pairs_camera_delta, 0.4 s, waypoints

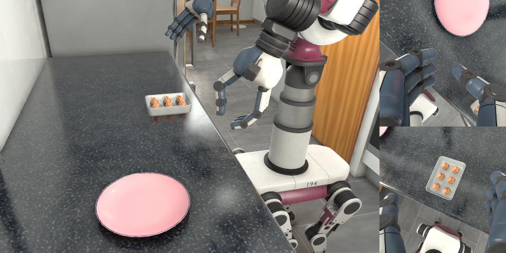R -11 -299 1091, -43 90 -5, -64 -27 72, 126, tips 0 -75 145, 23 74 147, 0 74 147, -23 74 147. L 87 -24 678, -41 81 43, -82 -53 21, 23, tips 0 23 144, 23 -17 146, 0 -17 146, -23 -17 146. Camera 1417, 1 -88 -48

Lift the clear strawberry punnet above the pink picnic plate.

R: position x=-12 y=+39 z=-8 rotation rx=+5.6 ry=+12.6 rz=+2.0 thumb thumb_x=+0 thumb_y=+0 thumb_z=+0 index index_x=+0 index_y=+0 index_z=+0 middle middle_x=+0 middle_y=+0 middle_z=+0 ring ring_x=+0 ring_y=+0 ring_z=+0 | L: position x=-29 y=+32 z=-1 rotation rx=+4.9 ry=-14.6 rz=-7.7 grip=-3 thumb thumb_x=+0 thumb_y=-2 thumb_z=+2 index index_x=+0 index_y=-3 index_z=+1 middle middle_x=+0 middle_y=-3 middle_z=+1 ring ring_x=+0 ring_y=-3 ring_z=+1
